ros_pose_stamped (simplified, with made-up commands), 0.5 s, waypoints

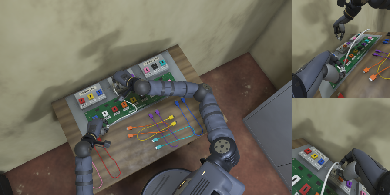R 670 -241 161, 26 10 -96, 95 -22 23, 4, tips 16 33 124, 16 60 125, 6 45 63, -10 43 56, -22 42 51. L 572 -44 125, -16 -37 -92, -63 76 -19, 3, tips 15 -34 124, 16 -59 125, 7 -45 63, -10 -43 56, -22 -41 51. Base. Camera 230 141 1489, 19 -29 -94, -79 -61 3
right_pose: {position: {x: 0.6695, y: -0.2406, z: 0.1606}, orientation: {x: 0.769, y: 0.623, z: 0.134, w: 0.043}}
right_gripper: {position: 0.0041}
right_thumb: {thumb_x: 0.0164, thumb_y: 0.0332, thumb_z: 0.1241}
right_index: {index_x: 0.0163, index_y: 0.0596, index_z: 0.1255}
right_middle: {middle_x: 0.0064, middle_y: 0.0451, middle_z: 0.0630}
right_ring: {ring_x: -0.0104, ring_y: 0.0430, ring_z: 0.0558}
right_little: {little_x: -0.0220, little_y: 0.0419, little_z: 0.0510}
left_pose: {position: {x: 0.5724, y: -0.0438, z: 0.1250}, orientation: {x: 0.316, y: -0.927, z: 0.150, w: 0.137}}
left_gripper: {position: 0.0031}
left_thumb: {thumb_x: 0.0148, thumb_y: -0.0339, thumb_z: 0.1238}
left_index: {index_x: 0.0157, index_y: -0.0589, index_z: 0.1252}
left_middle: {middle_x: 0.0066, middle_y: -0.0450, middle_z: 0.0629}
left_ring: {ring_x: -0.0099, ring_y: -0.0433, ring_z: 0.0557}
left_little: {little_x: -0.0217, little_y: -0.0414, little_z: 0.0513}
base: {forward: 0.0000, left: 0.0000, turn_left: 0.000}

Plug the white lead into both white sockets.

right_pose: {position: {x: 0.7026, y: -0.2647, z: 0.1444}, orientation: {x: 0.803, y: 0.545, z: 0.221, w: -0.097}}
right_gripper: {position: 0.0000}
right_thumb: {thumb_x: 0.0185, thumb_y: 0.0485, thumb_z: 0.1190}
right_index: {index_x: 0.0184, index_y: 0.0434, index_z: 0.1195}
right_middle: {middle_x: 0.0063, middle_y: 0.0451, middle_z: 0.0630}
right_ring: {ring_x: -0.0102, ring_y: 0.0425, ring_z: 0.0559}
right_little: {little_x: -0.0216, little_y: 0.0419, little_z: 0.0510}
left_pose: {position: {x: 0.5764, y: -0.0469, z: 0.1438}, orientation: {x: 0.459, y: -0.848, z: 0.153, w: 0.215}}
left_gripper: {position: 0.0000}
left_thumb: {thumb_x: 0.0196, thumb_y: -0.0677, thumb_z: 0.1073}
left_index: {index_x: 0.0226, index_y: -0.0265, index_z: 0.1074}
left_middle: {middle_x: 0.0065, middle_y: -0.0450, middle_z: 0.0628}
left_ring: {ring_x: -0.0100, ring_y: -0.0435, ring_z: 0.0554}
left_little: {little_x: -0.0211, little_y: -0.0406, little_z: 0.0514}
